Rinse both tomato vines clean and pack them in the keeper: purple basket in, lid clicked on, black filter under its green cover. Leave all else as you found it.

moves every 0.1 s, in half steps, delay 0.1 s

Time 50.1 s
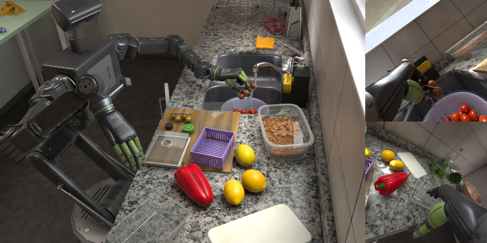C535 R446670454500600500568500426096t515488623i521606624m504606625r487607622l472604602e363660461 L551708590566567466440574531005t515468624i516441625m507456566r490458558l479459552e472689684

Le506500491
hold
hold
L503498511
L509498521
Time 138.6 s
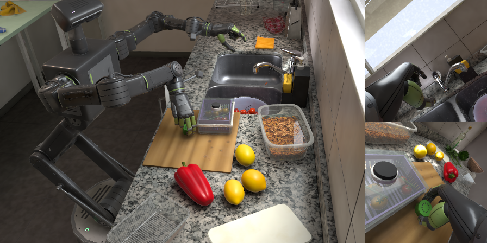C535 R486710534500600500530500405038t515520624i524573625m506573625r490540562l479539556e432645500 L547672631566571475434571524036t515489624i515418625m506457574r490460566l478461559e451667708

Rr500500497l500500498
hold
Rr500501497l500500498
hold
R498494500
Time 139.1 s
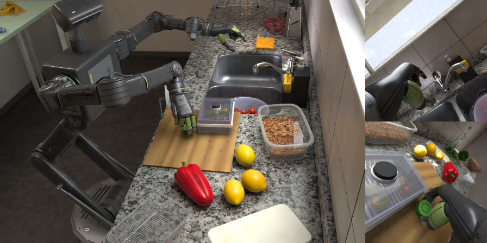C535 R486710534500600500530500405038t515520624i524573625m506573625r490541558l479540553e432645500 L547672631566571475434571524036t515489624i515418625m506457574r490460566l478461559e451667708

R498480500m500488497r500501498l500501499
R498462500
R496440499
R496422499i498486497r499501499l500501499
R502410500e481438518
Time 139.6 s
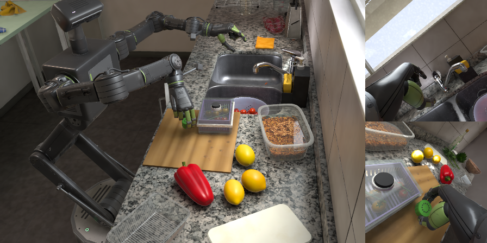C535 R486700534500600500530500405038t515520624i524573625m506573625r490542556l478541552e431641500 L547672630566571475434571524036t515489624i515418625m506457574r490460566l478461559e451667708

R511408505e484436529
R537426516e503462544
R564452524
R583476531
R586492534500500498500e547530582
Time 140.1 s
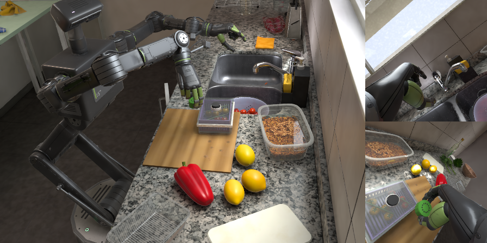C535 R497682539499600500530500405038t515520624i524573625m506573625r489542556l478541551e430631510 L547672631566571475434571524036t515489624i515418625m506457574r490460566l478461559e451667708

R579504530e545546575
R564510524e538550569
R538518514e528544544
R517524506
R504516499
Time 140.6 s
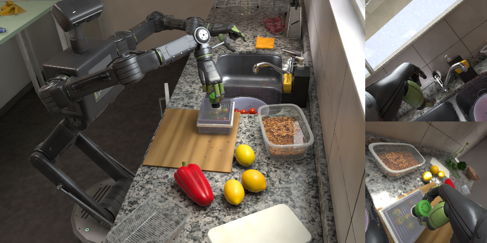C535 R514685546499600500530501405038t515520624i524573625m506573625r489542556l478541551e441641528 L547672631566571475434571524036t515489624i515418625m506457574r490460566l478461559e451667708

R499506498
hold
hold
R496504499502500500500
R494510499506500501500
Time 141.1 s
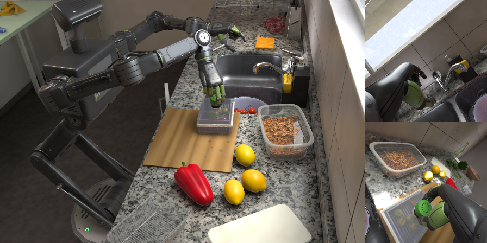C535 R515686546500600500530500405038t515520624i524573625m506573625r489542556l478541551e441642528 L547672631566571475434571524036t515489624i515418625m506457574r490460566l478461559e451667708

R495512497512500503500
R498510493517500504500
R500508490519500505500
R499508489517500504500
R496504499510500502500
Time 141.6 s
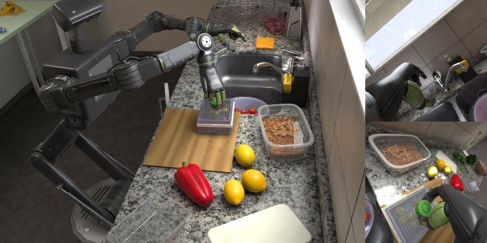C535 R515690545496599514529514405038t515520624i524573625m506573625r489542556l478541551e442645524 L547672630566571475434571524036t515489624i515418625m506457574r490460566l478461559e451667708

R494500507
R493500511490500498500
R494500507481500493500
R497502505479500493500
R497506503479500493500
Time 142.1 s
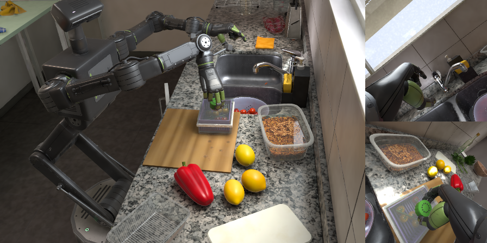C535 R514691546499600508530508405038t515520624i524573625m506573625r489542556l478541551e442645524 L547672631566571475434571524036t515489624i515418625m506457574r490460566l478461559e451667708

R496508501486500497500
R496508499
R497510497
R497510497
R497516497
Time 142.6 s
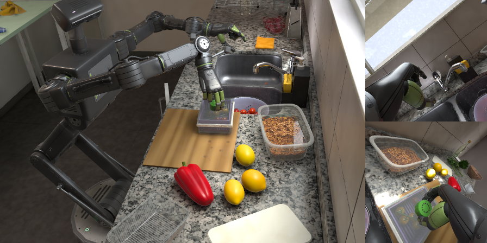C535 R514693546501600500530499405038t515520624i524573625m506573625r489542556l478541551e442645526 L547672631566571475434571524036t515489624i515418625m506457574r490460566l478461559e451667708

R499520498
R499526498
R498530500e505524497
R498528500
hold
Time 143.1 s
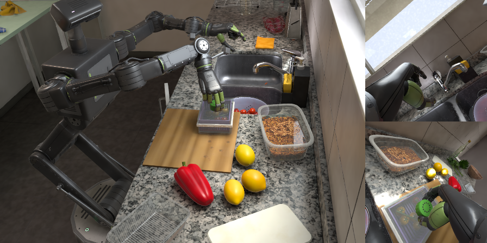C535 R514694546502600499530499404038t514520624i524573625m506572625r489542556l478541551e443647526 L547672631566571475434571524036t515489624i515418625m506457574r490460566l478461559e451667708

hold
R498528500
R499534498
R499540498
R499544498
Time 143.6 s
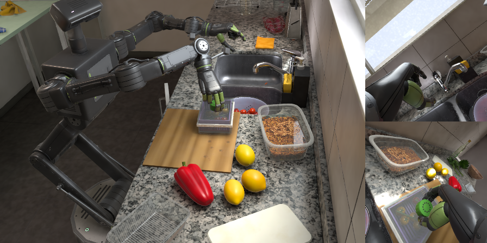C535 R514694546502600500530499404038t514520624i524573625m506572624r489542556l478541551e443647526 L546672631566570475434571524036t515489624i515418625m506457574r490460566l478461559e451667708

L503500497502500500500
R500544500
L505500495
hold
R500542500
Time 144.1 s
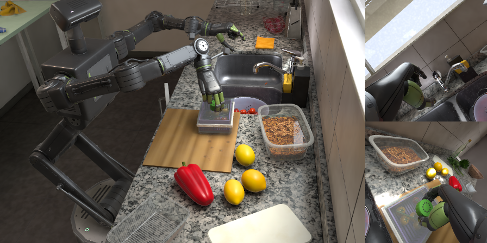C535 R514694546503600500530499404038t514519623i524573625m506572624r489542556l478541551e443648525 L546672631566571475434571525036t515489624i515418625m506457574r490460566l478461559e451667708

R500532500
R500518500
R500504500
R498490500
R498478500
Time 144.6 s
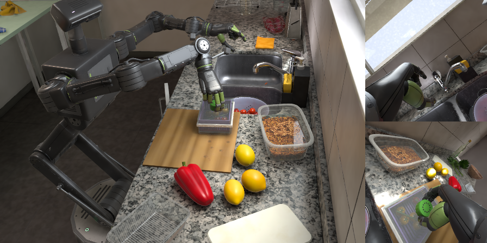C535 R514694546501600500530500404038t514519624i524573625m506572625r489542556l478541551e443647526 L547672631566571475434571525036t515489624i515418625m506457574r490460566l478461559e452667708

R496466499
R494464499
R494468499
R496482499
hold
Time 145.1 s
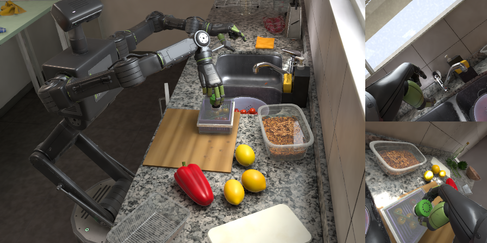C535 R514687546500600500530500405038t514520624i524573625m506572625r489542556l478541551e442644527 L547672631566571475434571525036t515489624i515418625m506457574r490460566l478461559e451667708

R498498500
hold
hold
R497504497502500499500
R500510494506500500500
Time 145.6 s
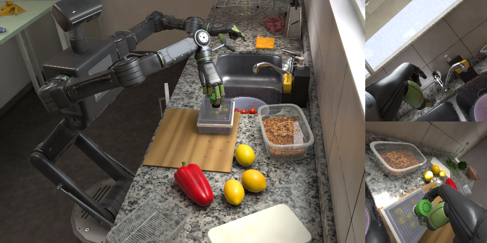C535 R514687546500600500530500405038t514520624i524573625m506572625r489542556l478541551e442643528 L547672631566571475434571525036t515489624i515418625m506457574r490460566l478461559e451667708

R500512492512500503500
R498512491517500504500
R498510491519500505500
R500508492517500504500
R498504500
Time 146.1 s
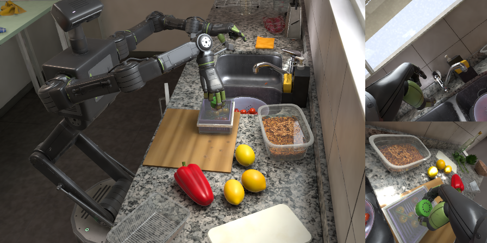C535 R515690545497599513530513405038t514520624i524573625m506572625r489542556l478541551e442646523 L547672630566571475434571525036t515489624i515418625m506457574r490460566l478461559e451667708

R494500507
R494500509490500498500
R494502507483500496500
R495504505479500493500
R495506503479500493500
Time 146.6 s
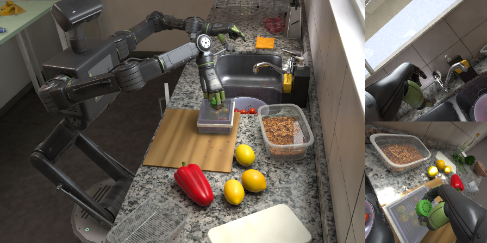C535 R514691546499600507530507405038t514520624i524573625m506572625r489542556l478541551e442646524 L547672631566571475434571525036t515489624i515418625m506457574r490460566l478461559e451667708

R496506499486500497500
R496508499
R499510498
R499512498
R496512499
